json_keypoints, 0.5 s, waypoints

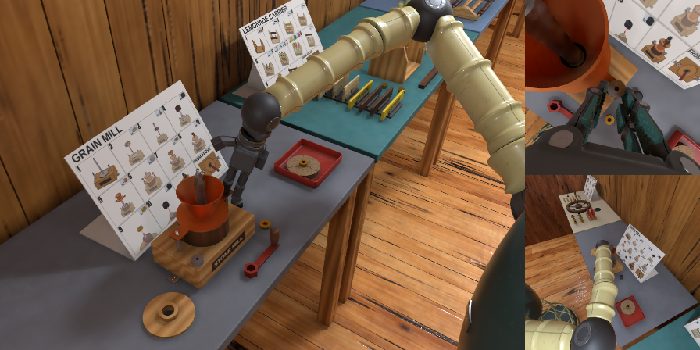R 751 -194 147, 30 4 -95, 13 -99 0, 25. Base. Camera 397 615 903, 25 -73 -63, -94 -33 0
{"arm": {"points": [715.1, -198.1, 261.0, 748.4, -171.2, 146.7, 754.2, -215.9, 146.7]}, "base": [0.0, 0.0, 0.000]}

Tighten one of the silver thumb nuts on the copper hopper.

{"arm": {"points": [734.2, -232.0, 260.9, 739.9, -186.2, 146.8, 779.4, -224.8, 146.6]}, "base": [0.0, 0.0, 0.001]}
